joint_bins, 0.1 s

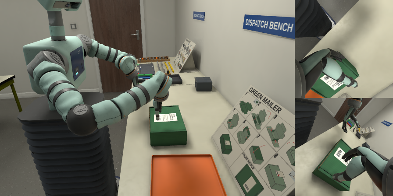R joints 45 59 -35 100 123 -88 -20, 458 -205 163, -2 0 -100, 11 99 0, 51, tips 13 7 104, 18 71 105, 4 72 105. L joints 62 31 -63 123 91 -139 -34, 429 63 177, 92 8 -39, 39 3 92, 74, tips 13 4 105, 18 -83 105, 4 -82 105. Torso joints 299. Base. Camera 414 -971 585, 0 91 -41, 100 -2 -5

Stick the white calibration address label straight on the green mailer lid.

135 117 123 119 121 129 129 130 129 125 128 128 132 128 128 134 128 128 128 128 128 128 128 128 232 128 128 128 128 128 128 128 128 128 128 128 128 128
